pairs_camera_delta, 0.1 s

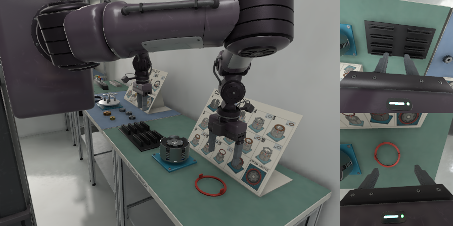R 168 130 697, -3 94 33, 58 29 -76, 88. L -135 -29 1069, -3 94 33, -56 -29 78, 38. Base. Camera 495, 3 -94 -33

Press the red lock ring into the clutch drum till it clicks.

R: position x=-12 y=+28 z=+26 rotation rx=+0.0 ry=-0.5 rz=-0.1 grip=+21 | L: position x=+0 y=+0 z=+0 | base forward=+0 left=+0 turn_left=+0.0
